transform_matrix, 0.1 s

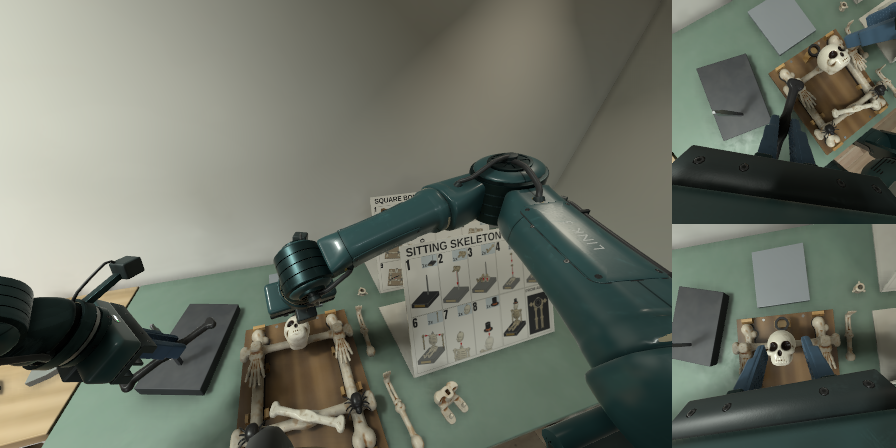R 418 -22 178, 43 5 -90, 11 -99 0, 48. L 370 189 207, 30 -33 -89, -74 -67 0, 15. Base. Camera 115 -22 571, 81 -21 -55, -25 -97 0
right matrix: 0.894 0.115 0.433 0.418 0.104 -0.993 0.049 -0.022 0.436 0.001 -0.900 0.178; gripper: 0.048
left matrix: 0.596 -0.743 0.303 0.370 -0.665 -0.669 -0.333 0.189 0.450 -0.003 -0.893 0.207; gripper: 0.015
base: 0.000 0.000 0.000

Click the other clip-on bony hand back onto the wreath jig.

right matrix: 0.882 0.175 0.437 0.416 0.159 -0.985 0.074 -0.075 0.443 0.004 -0.896 0.178; gripper: 0.054
left matrix: 0.561 -0.777 0.285 0.355 -0.695 -0.629 -0.348 0.138 0.450 -0.003 -0.893 0.191; gripper: 0.000
